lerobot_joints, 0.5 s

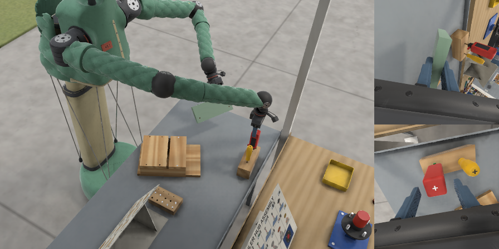R joints 92 1 -118 50 -71 71 41, 991 88 237, 0 -1 -100, 6 -100 1, 65. L joints 42 67 -67 123 36 -43 -52, 695 273 185, 61 -35 -71, 61 -36 71, 18. Torso joints 849. Base. Camera 1324 -1256 1612, -34 62 -71, 87 50 2
{"right_j1.pos": 92.4, "right_j2.pos": 1.3, "right_j3.pos": -117.5, "right_j4.pos": 49.5, "right_j5.pos": -70.5, "right_j6.pos": 71.0, "right_j7.pos": 40.9, "right_grip.pos": 59, "left_j1.pos": 42.2, "left_j2.pos": 66.6, "left_j3.pos": -66.9, "left_j4.pos": 123.4, "left_j5.pos": 36.2, "left_j6.pos": -42.7, "left_j7.pos": -52.1, "left_grip.pos": 16, "t1.pos": 849.0, "forward.pos": 0.0, "left.pos": 0.0, "turn_left.pos": 0.0}

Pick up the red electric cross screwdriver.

{"right_j1.pos": 88.2, "right_j2.pos": -0.5, "right_j3.pos": -118.6, "right_j4.pos": 45.8, "right_j5.pos": -72.1, "right_j6.pos": 68.6, "right_j7.pos": 40.9, "right_grip.pos": 59, "left_j1.pos": 42.1, "left_j2.pos": 66.7, "left_j3.pos": -66.9, "left_j4.pos": 123.4, "left_j5.pos": 36.4, "left_j6.pos": -42.4, "left_j7.pos": -51.9, "left_grip.pos": 0, "t1.pos": 849.1, "forward.pos": 0.0, "left.pos": 0.1, "turn_left.pos": 0.0}
